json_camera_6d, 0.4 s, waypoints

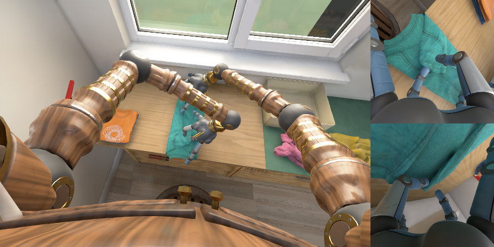R -5 -191 1039, -66 26 71, -73 -42 -53, 31, tips 0 -25 179, 145 0 158, 0 25 179, -146 0 157. L 22 69 893, -58 29 76, -80 -39 -46, 31, tips 0 25 179, 146 0 158, 0 -25 179, -146 0 158. Base. Camera 1710, 0 -47 -88
{"right": {"position": [-0.005, -0.191, 1.039], "rotation": [-0.160, 0.870, -0.467, -0.735, -0.420, -0.533], "gripper": 0.031, "thumb": [0.000, -0.025, 0.179], "index": [0.145, 0.000, 0.158], "middle": [0.000, 0.025, 0.179], "ring": [-0.146, 0.000, 0.157]}, "left": {"position": [0.022, 0.069, 0.893], "rotation": [-0.158, 0.874, -0.459, -0.799, -0.386, -0.460], "gripper": 0.031, "thumb": [0.000, 0.025, 0.179], "index": [0.146, 0.000, 0.158], "middle": [0.000, -0.025, 0.179], "ring": [-0.146, 0.000, 0.158]}, "base": [0.000, 0.000, 0.000]}

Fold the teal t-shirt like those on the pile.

{"right": {"position": [0.006, -0.183, 1.045], "rotation": [-0.164, 0.869, -0.466, -0.954, -0.259, -0.149], "gripper": 0.031, "thumb": [0.000, -0.025, 0.179], "index": [0.146, 0.000, 0.158], "middle": [0.000, 0.025, 0.179], "ring": [-0.145, 0.000, 0.158]}, "left": {"position": [0.046, 0.075, 0.896], "rotation": [-0.157, 0.875, -0.458, -0.954, -0.255, -0.160], "gripper": 0.030, "thumb": [0.000, 0.026, 0.179], "index": [0.146, 0.000, 0.158], "middle": [0.000, -0.025, 0.179], "ring": [-0.146, 0.000, 0.158]}, "base": [0.000, 0.000, 0.000]}
